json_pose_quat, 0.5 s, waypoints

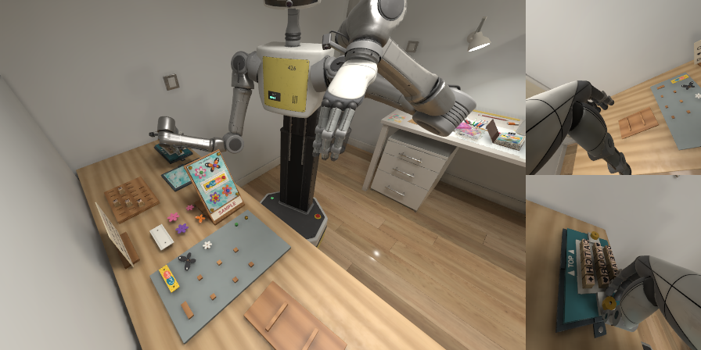R 372 -543 50, 0 0 -100, -79 -61 0, 24, tips 15 29 134, 26 69 135, 7 70 135, -11 46 60. L 591 357 474, 0 0 -100, -100 0 0, 104, tips 9 10 133, 25 -112 135, 7 -113 135, -11 -113 131. Base. Camera 1015 460 712, -65 -43 -63, -53 85 -4
{"right": {"position": [0.372, -0.543, 0.050], "rotation": [0.000, 0.898, -0.441, 0.001], "gripper": 0.024, "thumb": [0.015, 0.029, 0.134], "index": [0.026, 0.069, 0.135], "middle": [0.007, 0.070, 0.135], "ring": [-0.011, 0.046, 0.060]}, "left": {"position": [0.591, 0.357, 0.474], "rotation": [0.001, 0.707, -0.707, 0.000], "gripper": 0.104, "thumb": [0.009, 0.010, 0.133], "index": [0.025, -0.112, 0.135], "middle": [0.007, -0.113, 0.135], "ring": [-0.011, -0.113, 0.131]}, "base": [0.000, 0.000, 0.000]}

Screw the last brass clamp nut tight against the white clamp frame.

{"right": {"position": [0.373, -0.543, 0.050], "rotation": [0.001, 0.898, -0.441, 0.000], "gripper": 0.032, "thumb": [0.014, 0.027, 0.134], "index": [0.026, 0.075, 0.135], "middle": [0.007, 0.074, 0.135], "ring": [-0.011, 0.044, 0.071]}, "left": {"position": [0.593, 0.357, 0.474], "rotation": [0.001, 0.707, -0.707, -0.001]}}
